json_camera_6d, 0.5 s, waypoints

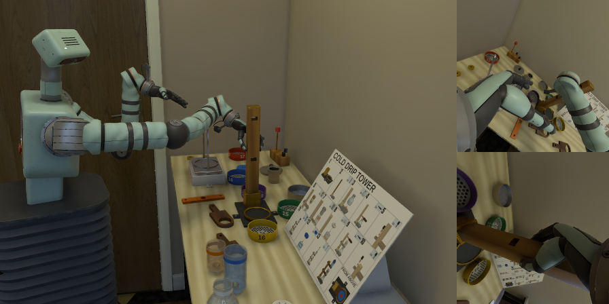R 83 -14 1583, 17 88 -45, 97 -8 21, 38, tips 12 17 104, 17 69 107, 4 67 106. L -199 -193 1683, 61 50 -61, -64 -15 -76, 81, tips 13 10 103, 18 -89 104, 3 -90 105. Base. Camera 1570, 0 -94 -35
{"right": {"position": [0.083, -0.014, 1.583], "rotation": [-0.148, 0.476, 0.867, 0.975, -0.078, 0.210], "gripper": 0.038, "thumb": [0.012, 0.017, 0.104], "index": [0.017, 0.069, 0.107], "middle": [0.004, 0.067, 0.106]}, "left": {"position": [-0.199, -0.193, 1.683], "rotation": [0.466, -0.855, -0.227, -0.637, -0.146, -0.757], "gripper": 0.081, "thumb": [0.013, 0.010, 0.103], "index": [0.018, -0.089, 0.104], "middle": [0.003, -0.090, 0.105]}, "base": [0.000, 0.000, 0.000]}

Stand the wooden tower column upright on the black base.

{"right": {"position": [0.083, -0.002, 1.588], "rotation": [-0.153, 0.481, 0.863, 0.975, -0.070, 0.212], "gripper": 0.023, "thumb": [0.012, 0.037, 0.099], "index": [0.017, 0.066, 0.108], "middle": [0.004, 0.048, 0.100]}, "left": {"position": [-0.199, -0.193, 1.683], "rotation": [0.465, -0.855, -0.228, -0.637, -0.145, -0.757], "gripper": 0.081, "thumb": [0.013, 0.010, 0.103], "index": [0.018, -0.089, 0.104], "middle": [0.003, -0.090, 0.105]}, "base": [0.000, 0.000, 0.000]}
